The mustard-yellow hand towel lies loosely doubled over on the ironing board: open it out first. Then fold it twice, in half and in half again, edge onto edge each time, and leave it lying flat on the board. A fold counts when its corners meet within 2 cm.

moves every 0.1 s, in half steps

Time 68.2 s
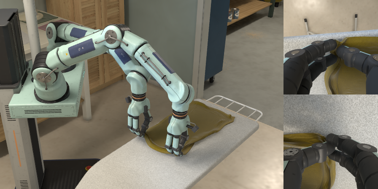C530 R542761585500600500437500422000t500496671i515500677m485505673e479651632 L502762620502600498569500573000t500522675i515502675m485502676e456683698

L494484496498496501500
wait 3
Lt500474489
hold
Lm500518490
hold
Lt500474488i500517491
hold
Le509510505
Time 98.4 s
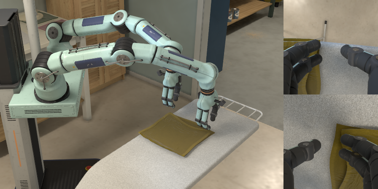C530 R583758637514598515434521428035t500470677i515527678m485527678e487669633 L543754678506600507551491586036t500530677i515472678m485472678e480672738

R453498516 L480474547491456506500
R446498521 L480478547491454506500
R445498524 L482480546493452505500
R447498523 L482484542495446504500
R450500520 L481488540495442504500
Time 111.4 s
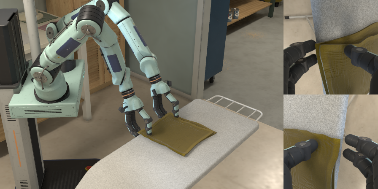C530 R506768630536587467435549558049t500464677i515536678m485536678e455630619 L540768666539585465563447443051t500537677i515464678m485464678e461646727

R512490491506500504500 L502490495
R506486493 L503484497
R504482499503500503500 L502480499
R504480499 L502478499
R505480496504500505500i500499499m500499499 L504480499
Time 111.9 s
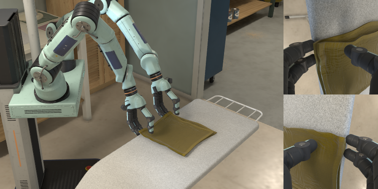C530 R507764629533589470433545560052t500463677i515537679m485537679e450627618 L540763666539585465563448443052t500537677i515463678m485463678e459644726

R507484491506500509500i500498499 L505480496
R512486487508500510500m500498499 L506482493i500502499m500502500
R515488488508500510500 L508486493m500501500
R515492490507500506500 L508492493
R509498494i500499500m500499500 L505496496
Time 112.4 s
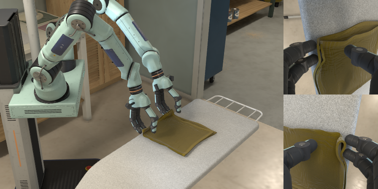C530 R510761626526593476430536562051t500463677i515536678m485536678e446624617 L542760664539585465563448443051t500537677i515465678m485464678e458643725

R503498497503500501500
R500498500 Li500500501
R500500500500500500500
hold
hold
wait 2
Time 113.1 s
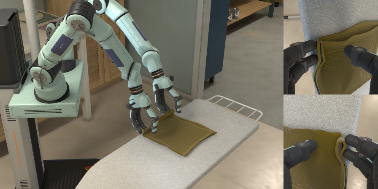C530 R511761626526594476430535563050t500463677i515535678m485536678e446625617 L542759664539585465563448443051t500537677i515464678m485464678e458643725

hold
R499500503t500503500i500498500m500498500 L499502503503500501500t500497500i500504500m500503500
R497502503501500502500t500505500i500496500m500496500 L499504503t500495500i500506500m500505500
R496502501501500504500t500505500i500496500 L498504501501500504500t500495500m500505500
R498502501t500505500i500496500m500496500 L498504501501500504500t500495500i500506500m500505500
R499502503503500501500t500505500i500496500m500496500 L499504503503500503500t500495500i500506500m500505500
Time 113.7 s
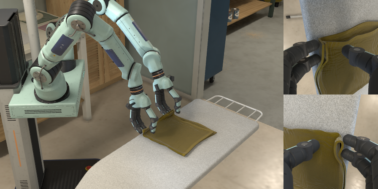C530 R510761627525594477430534563043t500467677i515532678m485533678e446625617 L542760664537586466564450442041t500533677i515470678m485468678e457644724

R497504503503500503500t500505500i500496500m500496500 L496504501t500495500i500506500m500505500
Rt500505500i500496500m500496500 L496502501503500501500t500495500i500506500m500505500
R499502503501500502500t500505500i500496500m500496500 L499502503503500503500t500495500i500506500m500506500
R497502503501500502500t500505500i500496500m500496500 L499502503t500495500i500506500m500506500
R497504503503500503500t500505500i500496500m500496500 L499504503501500502500t500495500i500506500m500506500
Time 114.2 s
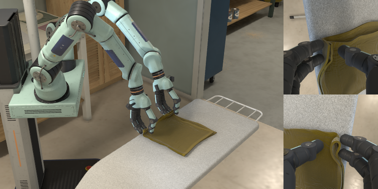C530 R509762627523595479429531563028t500476677i515526678m485527678e447625616 L541761665535588469565453441024t500524676i515479678m485477678e457644722

Rt500505500i500496500m500496500 L498504501501500504500t500495500i500506500m500506500
R498502501501500502500t500505500i500496500m500496500 L498504501503500503500t500495500i500506500m500506500
R496502501501500502500t500505500i500496500m500496500 L498504501503500503500t500495500i500506500m500506500
R497502503503500503500t500505500i500496500m500496500 L497504503t500495500i500506499m500506499
R497502503t500505500i500496500m500496500 L499504503501500502500t500495500i500506499m500506499
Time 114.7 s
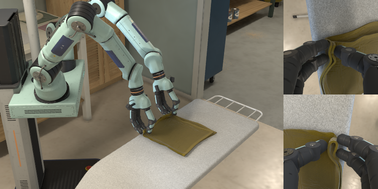C530 R509763628521596480429529564017t500482677i515521678m485522678e447626616 L540762665533590470566456440010t500517676i515487679m485484678e457645721

R499502503501500502500t500505500i500496500m500496500 L499504503503500503500t500495500i500506500m500506500
R499504503501500502500t500505500i500496500m500496500 Lt500495500i500505500
R498504501503500503500t500505500i500496500m500496500 L498502501503500501500t500495500i500506500m500505500
R496502501t500505500i500496500m500496500 L496504501501500504500t500494499i500507499m500506499
Rt500505500i500495500m500496500 L496504501501500504500t500498499m500507499
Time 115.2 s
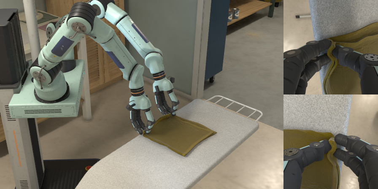C530 R508764628519597483428525565004t500490677i515516678m485516678e447626615 L540763666531591472567459439000t500513678i515491680m485490679e456646720

R499502503501500502500t500506500i500495500m500495500 Li500504498m500507499
Ri500494499m500495500 Lt500494497i500506497m500504498
Rt500501499i500492499m500494500 L500500500t500487495i500510495m500507496
R500500500i500496498m500493499 Lt500482493i500514494m500510495
Rm500493499 Lt500481492i500515493m500512494
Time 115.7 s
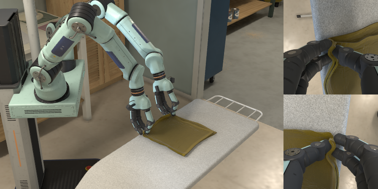C530 R508764629518597483428525565001t500490678i515515680m485513679e447626615 L540763666530591473568459439000t500514677i515493679m485492678e457647720

Rm500493499
Ri500498499m500493499
Rt500507497i500495498m500495498
R502496499t500513495i500490497m500491496 L501498497
R503494497t500518492i500486495m500487494 L505494496
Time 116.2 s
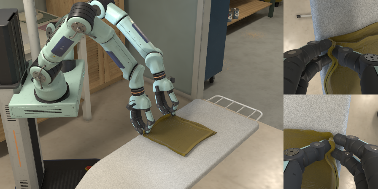C530 R508763629518597483428525565000t500490678i515514679m485510679e447626615 L540763666530591473568459439000t500513677i515493679m485492678e456647719

R503492497t500518492m500487494 L507492495
R503492497t500517492 L507490495
R501492497 L505492496
R501492497502502499500m500486494 L505492496
hold
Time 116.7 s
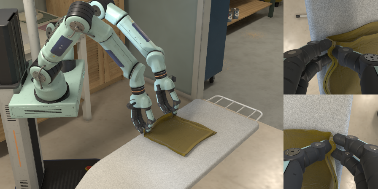C530 R509761628518597484428524565000t500491677i515513679m485511679e445625615 L541761665530591473568459439000t500513677i515493679m485492678e456647719

hold
hold
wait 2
R507490495 L507490495
R515480488 L515480490
R522470480499500498500 L523470482501498497500
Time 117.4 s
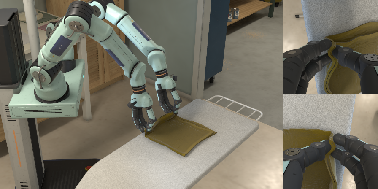C530 R510759627518597484428524565000t500491677i515513679m485511679e444625614 L543759664530591473568459439000t500513677i515493679m485492678e456647718

R529464476 L529464476
R532460472498498501500 L532460472499500498500
R532460472 L535460473497500499500
R530460473500500500500 L533460474497500497500
R530460473 L533456474
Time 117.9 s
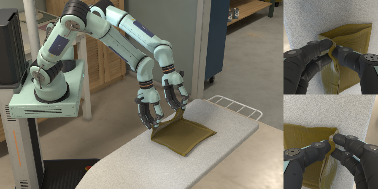C530 R518749620518597483428525564000t500491677i515513679m485511679e441623613 L551749657532591472567458439000t500513677i515493679m485492678e457652715

R532462472 L533458474497500497500
R535466469 L537466473496500495500
R539482468 L540482471495500493500
R542498464 L541498467495500493500
R541512462501500502500 L541514467493500492500
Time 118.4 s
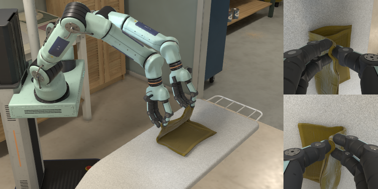C530 R528743611518597483428525565000t500491677i515513679m485511679e443626611 L561742649535588469566453441000t500513677i515493679m485492678e461662713

R542522464e531538475 L538524470493500492500
R539528468503500501500e533542474 L536530471490500491500
R536530466503500503500 L534530472489500489500
R531528470 L530530477491500488500
R524524478 L523526482492500490500
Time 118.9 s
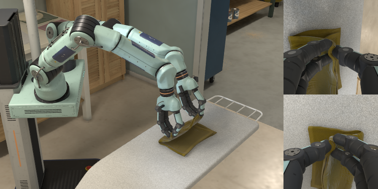C530 R538750602515598486427521565000t500491677i515513679m485511679e451637605 L571749641542583463562444444000t500513677i515493679m485493678e467676712

R516518485500500500500 L516520487493500494500
R511512489 L512514491494500496500
R507506495 L507508495497500497500
R502502499
hold
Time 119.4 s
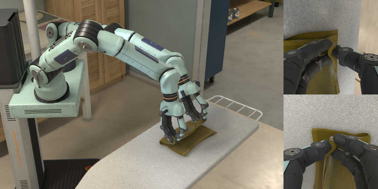C530 R541753600515598486427521565000t500491677i515513679m485511679e454640604 L573753639545580460560440447000t500513677i515493679m485493678e468681712

hold
hold
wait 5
R500500500
R506506493 L503504497499500496500
R515512488 L508512493496500495500
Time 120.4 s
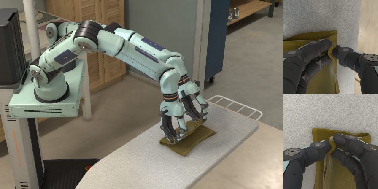C530 R542754599515598486427521565000t500491677i515513679m485511679e454641604 L574753638546579460559439447000t500513677i515493679m485493678e468680712

R519514484501502502500 L511516489494500496500
R520514486 L512516491494500496500
R520514486 L511512489495500493500
R518514486 L511510489495500493500
R515510488 L509510490496500495500
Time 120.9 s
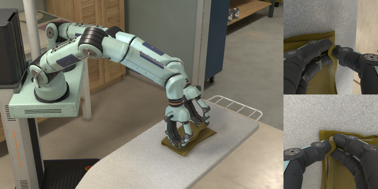C530 R547758595514598486427520566000t500491677i515513679m485511679e459647603 L576757635549575456556434450000t500513677i515493679m485493678e469686712

R510508492 L507510495496500495500
R505502496
R501500497
hold
R500500500502500499500
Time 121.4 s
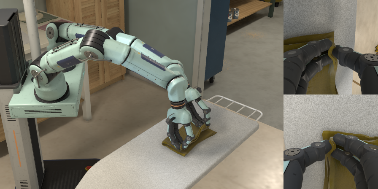C530 R548759594514598486427520566000t500491677i515513679m485511679e460648603 L577758635551574455555432451000t500513677i515493679m485493678e469686713

hold
hold
hold
hold
hold
R501500497m500487494 L503496497t500483492i500514494m500511495
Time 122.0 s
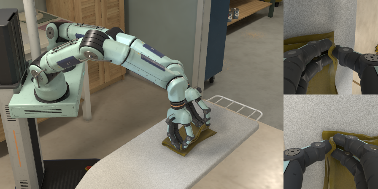C530 R548759594515598487427519566000t500491677i515513679m485511679e460648602 L577758635551574455555432451000t500513677i515493679m485493678e469686713

R504498494t500507495i500493496m500493496 L505494496497502499500t500491495i500506496m500504497
R506498493t500492498i500505498m500506498 L505496496t500505498i500491499m500490500
R506498493t500481500i500513499m500515499 L506496498497500497500t500514499i500481499m500481500
R504498494t500480501i500514500m500517500 L506494498t500517500i500480500m500480501
R505500496t500485501m500514501 L505494496497500497500
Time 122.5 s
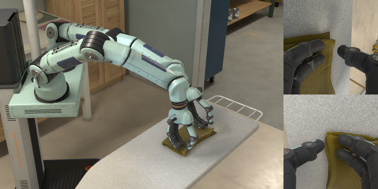C530 R550758592515598487427519566029t500474677i515525678m485525678e460649602 L579756634552572453553430452029t500527676i515476678m485475678e470688713

R506500498t500494500i500505500m500506500 L505494496t500505500i500494500m500494500
R505498496t500499500i500501500m500501500 L505496496499500496500m500499500
R506498493m500499500 L505496496499500496500
R506498493t500501500 L505496496497500497500
R505498496498500501500 L505494496
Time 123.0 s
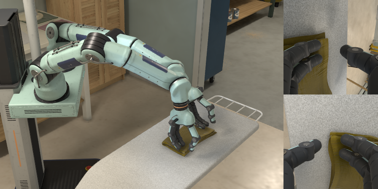C530 R551758591515598487427519566034t500471677i515528678m485528678e461651602 L580755632553569452551428453035t500529676i515472678m485472678e470688713

R505498496 L505494496497500499500
hold
hold
hold
L502496495496500495500t500502500i500498500m500498500
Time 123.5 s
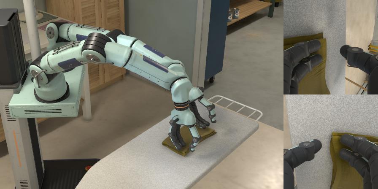C530 R552758590514598486427520566034t500471677i515528678m485527678e462651602 L581754632554568451551427454035t500529676i515472678m485472678e470689713

L506494489493500492500t500506500i500494500m500494500
L507492486492500490500t500509500i500491500m500491500
L508494488492500490500t500511500i500489500m500489500
L508494488492500490500t500511500i500489500m500489500
L508494488493500492500t500508500i500491500m500491500
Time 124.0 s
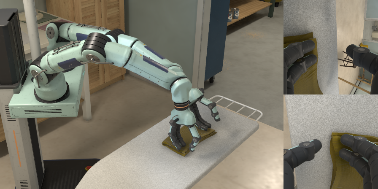C530 R552758590514598486427520566034t500471677i515528678m485527678e462651602 L583753628559560446544420460061t500543676i515460678m485460678e470688714

L509496486493500492500
L509496486493500492500
L507496491494500491500
L504496494495500493500
L504498494494500496500
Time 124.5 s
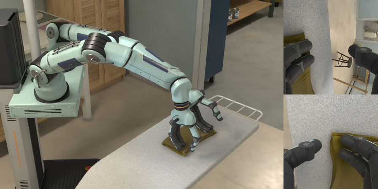C530 R552758590514598486427520566034t500471677i515528678m485527678e462651602 L585752625563553443539415464067t500545676i515456678m485456678e471691714

L504498494494500496500
L503502497
L500504500
L501506502
L500506500
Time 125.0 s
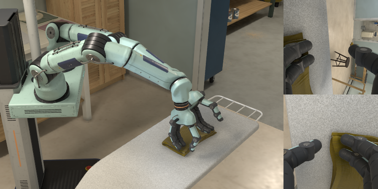C530 R552758590514598486427520566034t500471677i515528678m485527678e462651602 L585752625564551442538414466067t500545676i515456678m485456678e472692715

L500506500
hold
hold
L500504500499500498500
L500506500
L500506500
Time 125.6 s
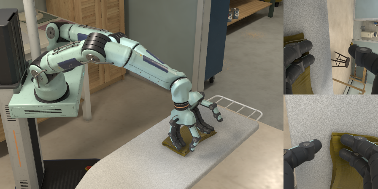C530 R552758590514598486427520566034t500471677i515528678m485527678e462651602 L585753625564551442537414466067t500545676i515456678m485456678e472693715

L502506499i500499500
L504506500499500498500
L505506502497500497500m500498500
L508504503i500498500
L510504505496500495500
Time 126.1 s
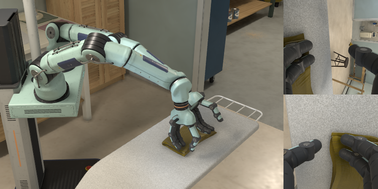C530 R551758590514598486427520566034t500471677i515528678m485527678e462651602 L586753625564550442537413467067t500545676i515457678m485456678e472693716

L510506505
L510504505498502494500
Li500498500
hold
L504504500499500498500m500497500
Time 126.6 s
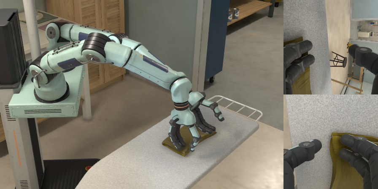C530 R551758591514598486427520566034t500471677i515528678m485527678e462651602 L587753626565547441535412468067t500545676i515456678m485456678e474694718

Li500498500
hold
R502498499t500498500i500501500m500502500 L502502499t500502500i500496501m500496500
R504490499t500495500i500505500m500505500 L504490499t500505500i500492500m500491500
R504480499501500497500t500491500i500508500m500508500 L502476499502502499500t500509500i500487500m500487500
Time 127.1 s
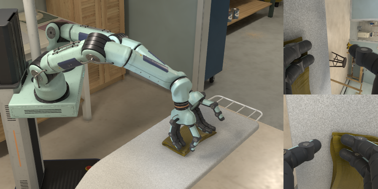C530 R552758590514598486427520566035t500470677i515528678m485528678e462651602 L587753626565547441536412469069t500546676i515455678m485456678e474694718

R501472502t500490500i500511500m500510500 L496468501505502502500t500511500i500484499m500483499
R497470503t500489500i500512500m500512500 L491462504507500506500t500512500i500483499m500481499
R496470506t500489500i500512500m500512500 L490460506508500510500t500510500i500491500m500489499
R495470504t500491500m500509500 L488464507511500511500i500498500m500498500
R492472507i500505500 L483468511511500513500
